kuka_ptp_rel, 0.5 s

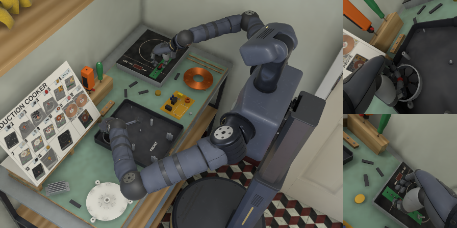R joints 71 57 -84 108 48 -59 54, 567 -233 962, 0 0 -100, 99 13 0, 24, tips 15 27 125, 23 67 125, 7 67 126, -10 40 66, -22 39 59. L joints 61 48 -85 95 56 -40 22, 566 174 863, 0 0 -100, -83 56 0, 1, tips 18 -35 106, 18 -58 108, 6 -45 63, -10 -42 56, -22 -42 51. Torso joints 756. Base. Camera -16 934 2253, 24 -57 -79, -87 -48 8

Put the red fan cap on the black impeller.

R: PTP_REL {A1 0.01, A2 -0.06, A3 0.00, A4 -0.09, A5 0.03, A6 0.00, A7 -0.04}
R: GRIP(24.0)
L: PTP_REL {A1 -0.58, A2 -0.44, A3 -0.11, A4 -0.85, A5 -0.35, A6 0.66, A7 -0.13}
L: GRIP(0.0)
L: SET_index({index_x 0.4, index_y 1.2, index_z -0.7})
